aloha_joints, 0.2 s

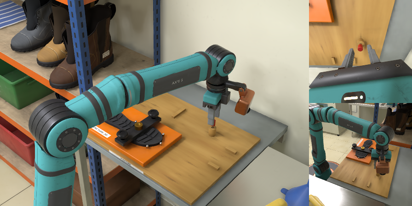R joints 1 6 89 0 85 65, 723 -8 89, 0 0 -100, 91 41 0, 40. Camera -135 -809 981, 49 65 -58, 79 -61 -1
[0.012, 0.107, 1.547, 0.001, 1.483, 1.131, 0.36]

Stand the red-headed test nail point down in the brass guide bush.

[0.012, 0.107, 1.574, 0.001, 1.455, 1.131, 0.36]
